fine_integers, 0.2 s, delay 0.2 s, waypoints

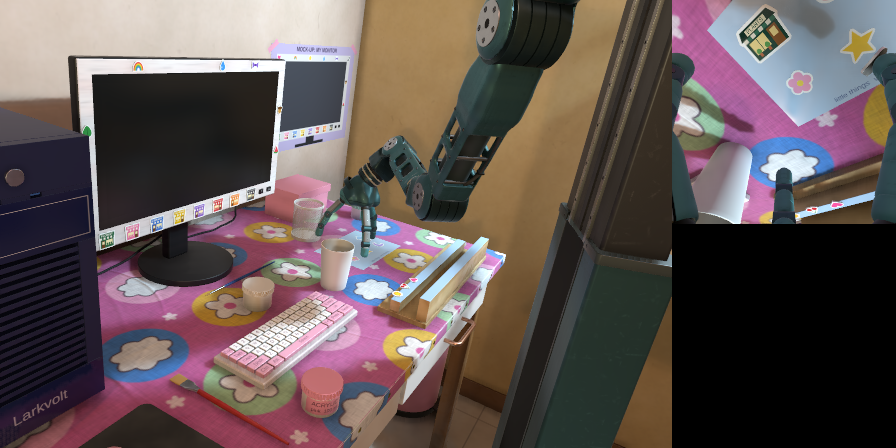R 319 -373 59, 4 8 -100, -100 1 -4, 148, tips 0 -84 152, 73 42 153, -73 42 153. Base. Camera 188 798 548, 14 -92 -36, -98 -19 11
31931,-37280,5894,-21495,21709,370,14780,0,-8443,15232,7268,4196,15260,-7298,4214,15272,0,0,0

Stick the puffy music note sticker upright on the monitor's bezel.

31697,-37122,4694,-21200,21371,-61,14776,0,-8356,15242,7321,4211,15195,-7217,4130,15281,76,2,-7
